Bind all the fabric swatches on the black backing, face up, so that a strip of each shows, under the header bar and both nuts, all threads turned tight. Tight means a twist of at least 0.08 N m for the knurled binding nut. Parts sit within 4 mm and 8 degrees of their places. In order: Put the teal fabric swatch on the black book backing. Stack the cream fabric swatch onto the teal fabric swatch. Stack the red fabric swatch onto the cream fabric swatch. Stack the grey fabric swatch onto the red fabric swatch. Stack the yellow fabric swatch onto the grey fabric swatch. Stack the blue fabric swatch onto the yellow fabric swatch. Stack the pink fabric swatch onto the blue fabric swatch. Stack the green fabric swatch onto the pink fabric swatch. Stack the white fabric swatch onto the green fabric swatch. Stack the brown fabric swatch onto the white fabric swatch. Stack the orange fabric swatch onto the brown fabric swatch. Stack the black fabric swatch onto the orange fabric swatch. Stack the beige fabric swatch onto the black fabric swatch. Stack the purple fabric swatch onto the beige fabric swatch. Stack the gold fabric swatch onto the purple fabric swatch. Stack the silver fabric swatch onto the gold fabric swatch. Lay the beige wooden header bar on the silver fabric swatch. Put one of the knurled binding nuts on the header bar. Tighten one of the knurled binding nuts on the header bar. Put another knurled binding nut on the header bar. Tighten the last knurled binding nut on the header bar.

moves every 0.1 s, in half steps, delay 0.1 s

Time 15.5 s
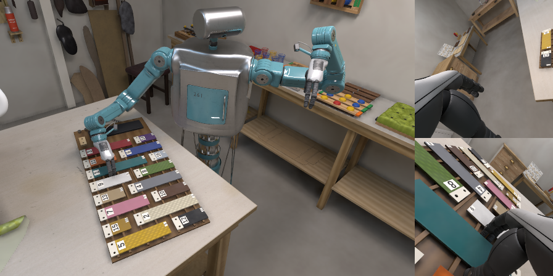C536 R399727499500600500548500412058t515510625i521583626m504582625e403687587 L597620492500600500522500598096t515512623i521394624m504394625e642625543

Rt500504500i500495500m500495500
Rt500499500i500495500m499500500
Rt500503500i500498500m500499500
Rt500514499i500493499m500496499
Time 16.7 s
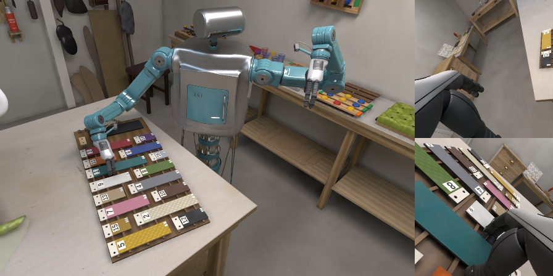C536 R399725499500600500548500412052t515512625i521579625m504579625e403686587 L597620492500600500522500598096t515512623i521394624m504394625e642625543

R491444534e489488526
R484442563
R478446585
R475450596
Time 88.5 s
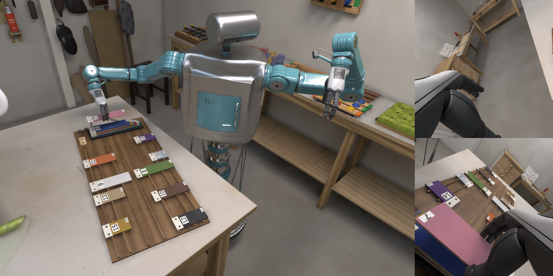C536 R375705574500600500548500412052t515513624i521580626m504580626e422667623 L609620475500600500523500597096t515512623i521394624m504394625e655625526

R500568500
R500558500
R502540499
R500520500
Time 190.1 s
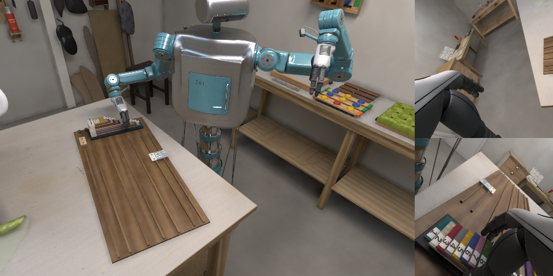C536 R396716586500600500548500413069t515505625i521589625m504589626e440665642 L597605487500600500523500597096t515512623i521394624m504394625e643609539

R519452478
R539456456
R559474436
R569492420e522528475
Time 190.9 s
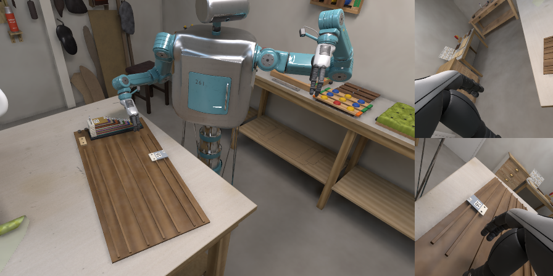C536 R418710559500600500548500413069t515505625i521589625m504589626e442671636 L597605487500600500523500597096t515512623i521394624m504394625e643609539

R560520404
R568520410
R577520420e503528453
R584520428e505522459
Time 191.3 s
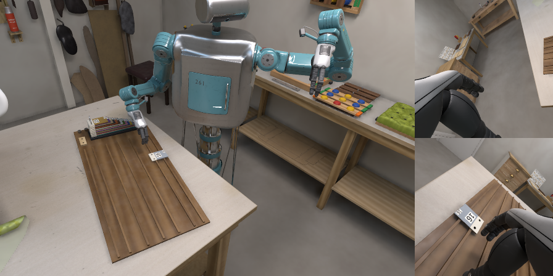C536 R432714540500600500548500412069t515505625i521589625m504589626e442679624 L597605487500600500523500597096t515512623i521394624m504394625e643609539

R584522437e502518464
R579524442e511518464
R556530461e502510477
R532530481e490502493
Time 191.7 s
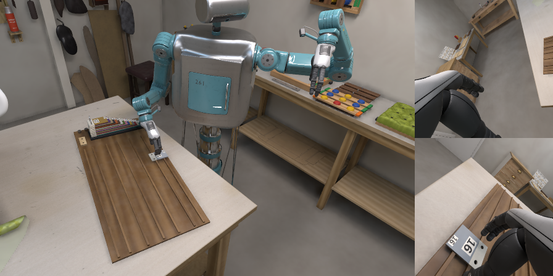C536 R448719528500600500548500413069t515505625i521589625m504589626e443682617 L597605486500600500523500597096t515512623i521394624m504394625e643609539

R511520495e488498501
Re494498502
hold
R500500500
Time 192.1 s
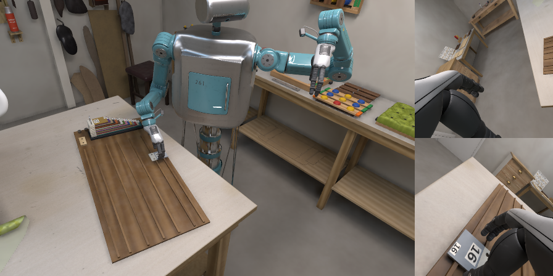C536 R450722527500600500548500413069t515505625i521589625m504589626e441682617 L597605487500600500523500597096t515512623i521394624m504394625e643609539

R500502500t500503500i500497500m500497500
R499510498t500505500i500495500m500495500
R498518499i500495500
R498520499t500504500i500495500m500495500
R499520498t500504500i500495500m500495500
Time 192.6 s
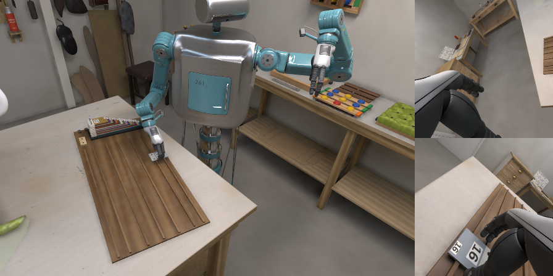C536 R449725527500600500548500412060t515509625i521584625m504584626e441682617 L597605487500600500523500597096t515512623i521394624m504394625e643609539

Rt500504500i500495500m500495500
R500504500t500499500i500499500m500494500
Rt500505500i500497500m500498499
Rt501516498i500491499m500496498
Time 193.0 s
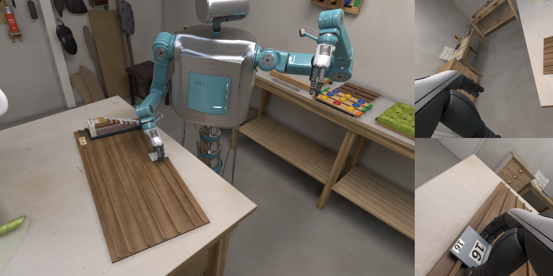C536 R450726527500600500549500413055t515510625i521580625m504580625e441682617 L597605487500600500523500597096t515512623i521394624m504394625e643609539

Rt502526496i499485498m500494498
Rt502527495i499484497m500492498
Rt501528495i499481497m500489498
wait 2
R500498500i500482497
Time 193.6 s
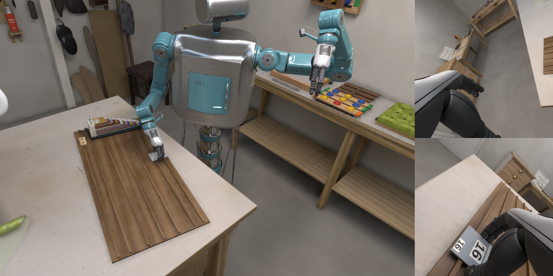C536 R450727527500600500549500413052t515512624i521579625m504580625e441682617 L597605487500600500523500597096t515512623i521394624m504394625e643609539

R500482500
R494464502
R471452508
R444448514
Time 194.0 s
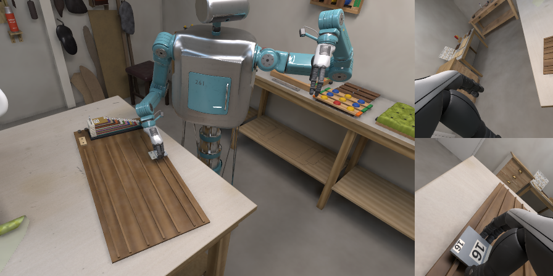C536 R447720528500600500548500413052t515512624i521579625m504580625e439681618 L597605487500600500523500597096t515512623i521394624m504394625e643609539

R424454524e452482514
R413460529e452476520
R408464536e451470526
R410464540e454466528
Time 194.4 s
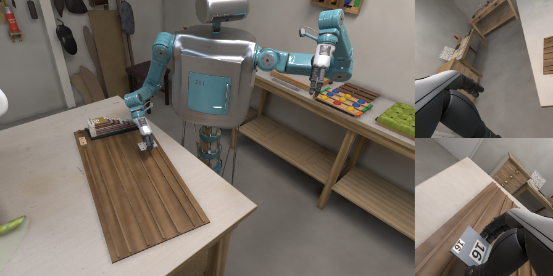C536 R429711533500600500548499413052t515512624i521579625m504580625e428676621 L597605487500600500523500597096t515512623i521394624m504394625e643609539

R413464543e460466528
R413462545e464466527
R414462549e470466525
R414462549e473468522
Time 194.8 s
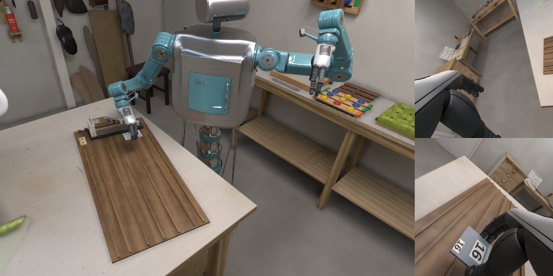C536 R413704541500600500549499413052t515512624i521579625m504580625e420669627 L597605487500600500523500597096t515512623i521394624m504394625e643609539

R416462549
R417462551
R417464551
R414466549
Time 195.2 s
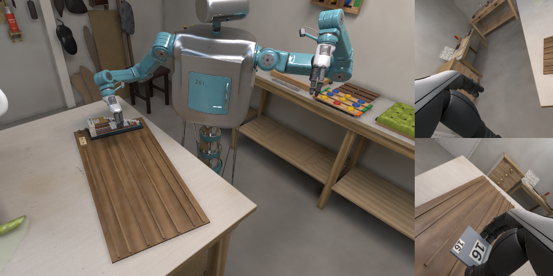C536 R395696552500600499549499413052t515512624i521579625m504580625e415663631 L597605487500600500523500597096t515512623i521394624m504394625e643609539

R412474550
R410484548
R413494545
R420500539
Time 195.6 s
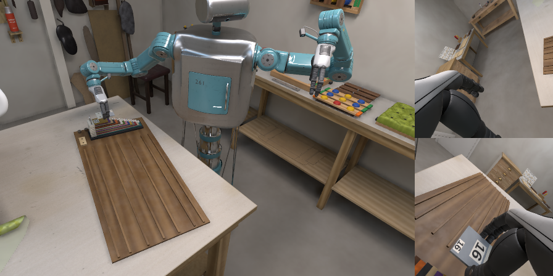C536 R376691562501600499549499413052t515512624i521579625m504580625e408657630 L597605487500600500523500597096t515512623i521394624m504394625e643609539

R440506530
R462512519
R482508509
Rt503528495m500490499
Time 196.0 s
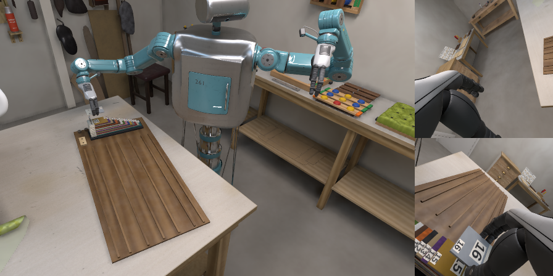C536 R365692568501600500549499413052t515512624i521579625m504580625e405655629 L597605487500600500523500597096t515512623i521394624m504394625e643609539

R500500500
hold
R500504500
R501514502
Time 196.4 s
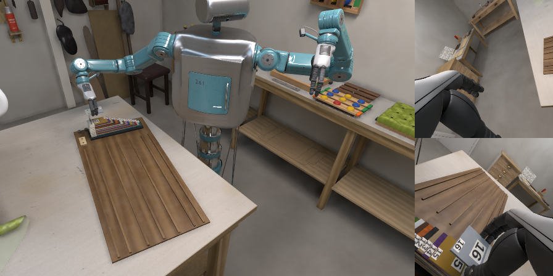C536 R364692568500600500549500413052t516512624i521579625m504579626e405655629 L597605487500600500523500597096t515512623i521394624m504394625e643609539

R501526502
R501534502
R501534502
R500528500
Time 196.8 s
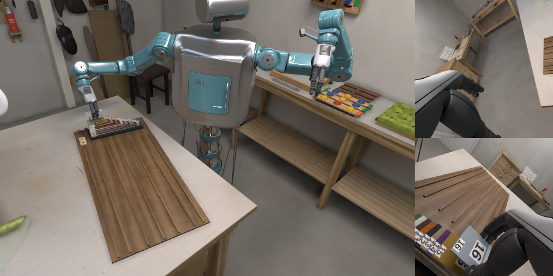C536 R364698568500600500549500413052t516512624i521579625m504579626e406657628 L597605487500600500523500597096t515512623i521394624m504394625e643609539

R500520500
hold
hold
hold
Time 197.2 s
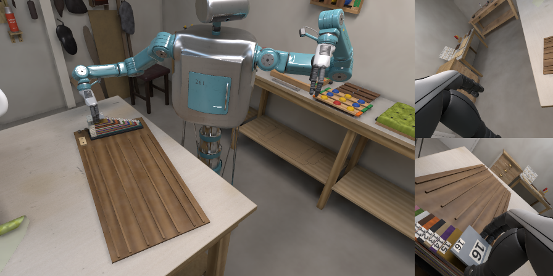C536 R364701568500600500549500413052t516512624i521579625m504579626e407657628 L597605487500600500523500597096t515512623i521394624m504394625e643609539

R500512500
R500524500
R500528500
R500522500
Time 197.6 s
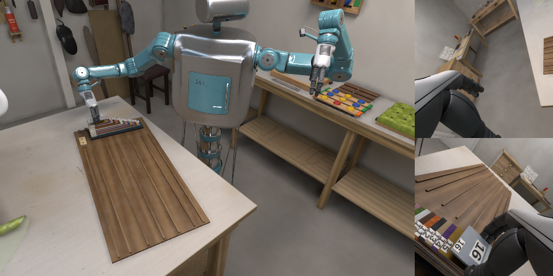C536 R364705568500600500548500413052t516512624i521579625m504579626e407659627 L597605487500600500523500597096t515512623i521394624m504394625e643609539

R502512499
hold
R500500500
hold
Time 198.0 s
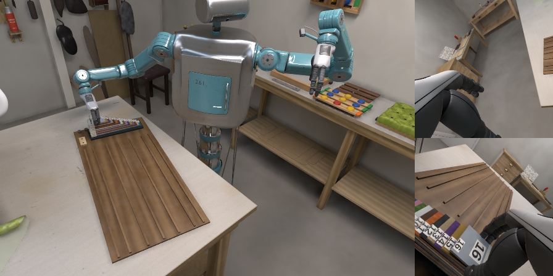C536 R365707568500600500549500413052t516512624i521579625m504579626e407659627 L597605487500600500523500597096t515512623i521394624m504394625e643609539

hold
Rt501521497i499487498m500493498
R500502500t500507500i500495500m500497500
Rt500499500i500501500m500501500
Rt500499500i500501500
Rt500499500i500502500m500502500
R500494500t500498500i500502500m500503500
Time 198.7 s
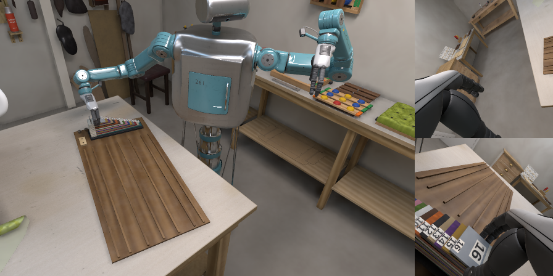C536 R365707568500600500548500413057t515509625i521581625m504581626e407659627 L597605487500600500523500597096t515512623i521394624m504394625e643609539

R500476500t500495500i500506500m500507500
R498458499t500491500i500510500m500511500
R490446486t500491500i500511500m500511500
R477444471m500507499
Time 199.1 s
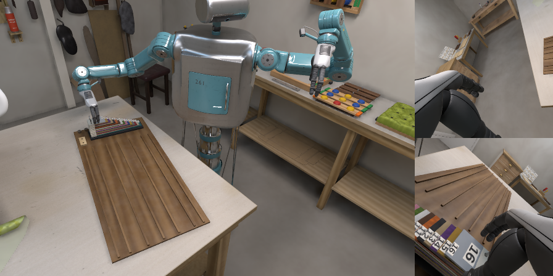C536 R364699567500600500548500412075t515501625i521591626m504592626e405657627 L597605487500600500523500597096t515512623i521394624m504394625e643609539

R456462446
R440490428
R440518428
R451540443
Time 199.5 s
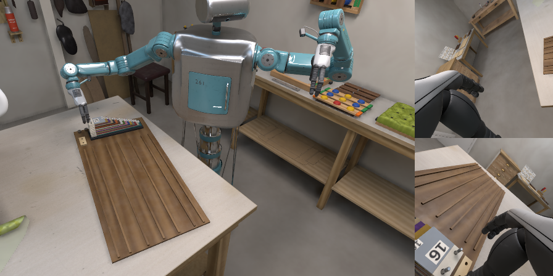C536 R353696554501600500549500413081t515499625i521594626m504595625e394651615 L597605486500600500523500597096t515512623i521394624m504394625e643609539

R472564468501502502500
R490580488
R500590500
R500586500
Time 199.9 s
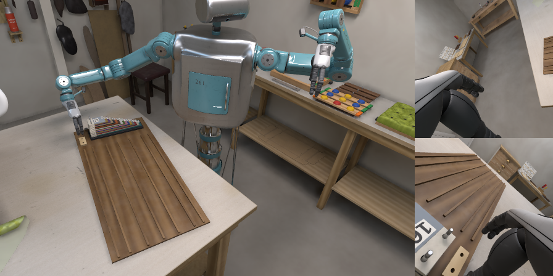C536 R350712550500600501548500412081t515499625i521594626m504595625e393654607 L597605487500600500523500597096t515512623i521394624m504394625e643609539

R502570499
R500548500
R500524500
R500508500
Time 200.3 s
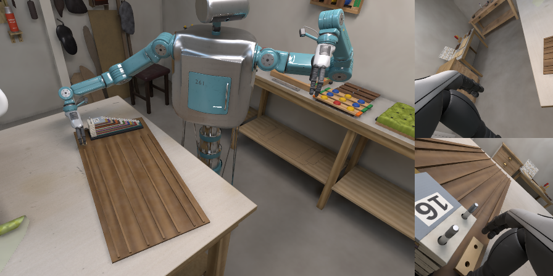C536 R350723550500600500548500412081t515499625i521594626m504595625e394657602 L597605487500600500523500597096t515512623i521394624m504394625e643609539

hold
hold
R502508501t500502500i500498500m500497500
R503518503t500504500i500496500m500495500
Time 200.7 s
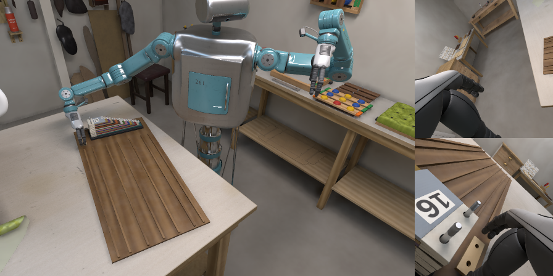C536 R350723550500600500548500412080t515499625i521594626m504594625e394658602 L597605487500600500523500597096t515512623i521394624m504394625e643609539

R501520504t500504500i500496500m500495500
R500518500t500504500i500496500m500495500
Rt500504500i500496500m500495500
R500504500t500504500i500496500m500495500
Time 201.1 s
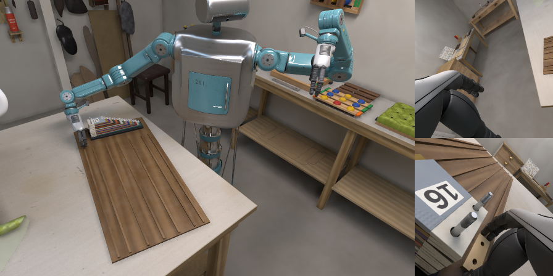C536 R350727550500600500548500412069t516504625i521588626m504588625e395659600 L597605487500600500523500597096t515512623i521394624m504394625e643609539

Rt500504500i500496500m500495500
Rt500499500i500495500m500500501
Rt499500500i500501500
Rt500510500i500495500m500497500
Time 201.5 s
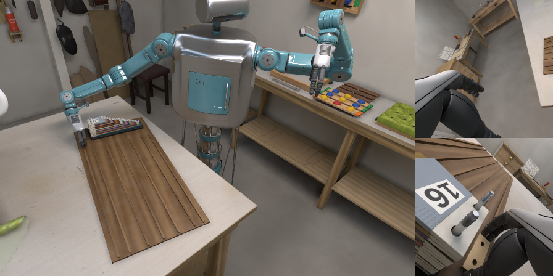C536 R350727550500600500548500412066t515504625i521586626m504586626e395658600 L597605487500600500523500597096t515512623i521394624m504394625e643609539

Rt501522499i500489500m500494499
Rt502528497i500483498m500491498
Rm500490498
R500498500t501527496i499481498m500489498
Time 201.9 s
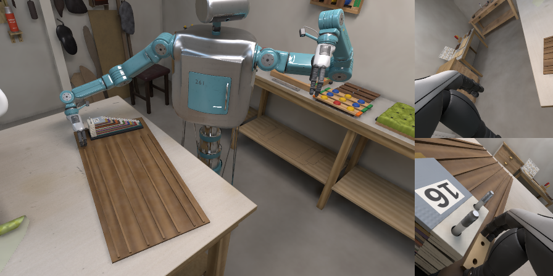C536 R350727550500600500548500412062t516507625i521584625m504585625e395658600 L597605487500600500523500597096t515512623i521394624m504394625e643609539

R500482500i499482498
R500460500
R500434500
R500414500
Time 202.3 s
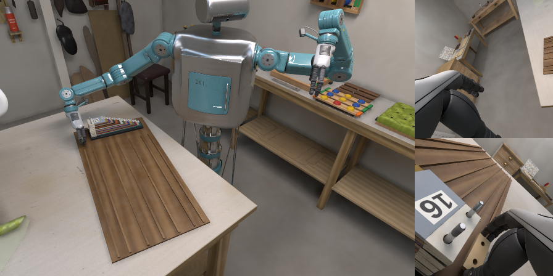C536 R350719550500600500548501412062t516507624i521584625m504585625e394657605 L597605487500600500523500597096t515512623i521394624m504394625e643609539

R500400500
R501398502
R510408514
R519428532
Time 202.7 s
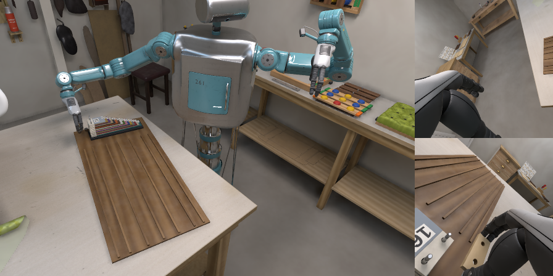C536 R351699552499600500548501412062t516507624i521584625m504585625e393651612 L597605486500600500523500597096t515512623i521394624m504394625e643609539

R531460551
R538490560
R534506553e536514548
R523510537e526508532
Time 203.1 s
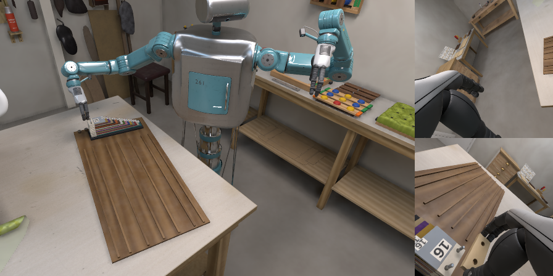C536 R358694563499600500548500412062t515507624i521584625m504585625e399653623 L597605487500600500523500597096t515512623i521394624m504394625e643609539

R511508518e513504515
R504504505
hold
hold
R500512500
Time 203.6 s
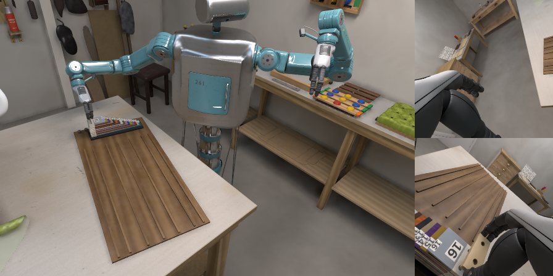C536 R359695565500600500548500412062t515507624i521584625m504585625e401654625 L597605487500600500523500597096t515512623i521394624m504394625e643609539

R500524500
R500526500
R498518501
R500510500
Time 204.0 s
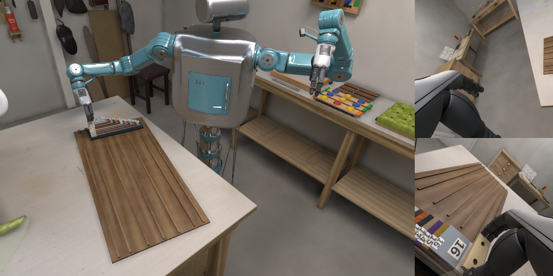C536 R359699565500600500548500412062t515507624i521584625m504585625e401655624 L597605487500600500523500597096t515512623i521394624m504394625e643609539

R500504500
hold
hold
R500510500
R500520500
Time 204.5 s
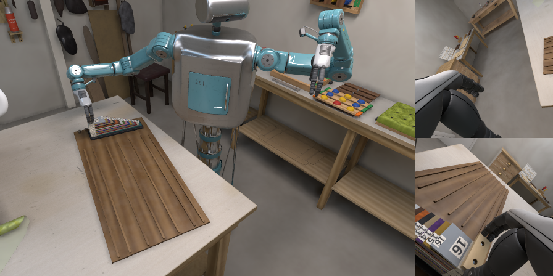C536 R359700565500600500548500412062t515507624i521584625m504585625e402655624 L597605487500600500523500597096t515512623i521394624m504394625e643609539

R501522502
R500518500
R500512500
hold
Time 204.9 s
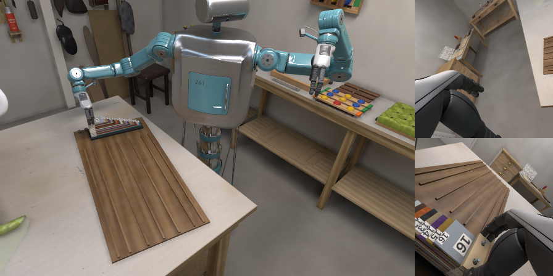C536 R359704565500600500548500412062t515507624i521584625m504585625e402656624 L597605487500600500523500597096t515512623i521394624m504394625e643609539

hold
hold
Rt501525498i500484499
Rt500514500i500495501m501495499
